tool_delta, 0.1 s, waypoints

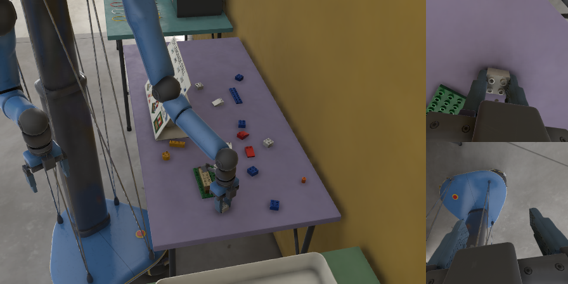R -459 975 946, 0 100 0, -75 0 -66, 94. L 84 1190 1050, 0 100 -1, -77 0 -63, 30. Base. Camera 1969, 3 65 76, 100 -4 0

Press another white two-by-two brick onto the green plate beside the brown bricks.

R500500500 L500500492500500500470 B500499500
